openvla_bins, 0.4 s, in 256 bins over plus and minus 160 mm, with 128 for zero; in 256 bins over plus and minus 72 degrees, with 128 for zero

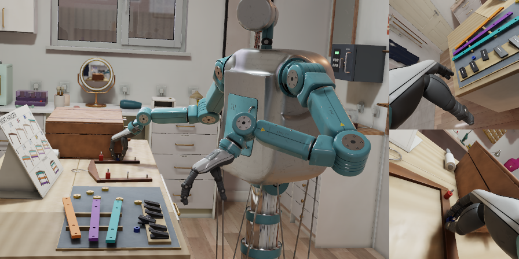R -336 122 2368, -9 99 14, -93 -13 34, 12, tips 15 33 124, 24 59 125, 6 61 125. L 26 184 1455, -5 99 15, 91 -2 41, 96, tips 15 12 123, 21 -106 124, 4 -106 125. Base. Camera 530, 5 -99 -15

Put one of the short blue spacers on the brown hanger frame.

129 109 125 128 128 128 65 128 121 128 128 134 128 128 134 128 128 128 128 128 128 128 255 128 128 128 128 128 128 128 128 128 128 128 128
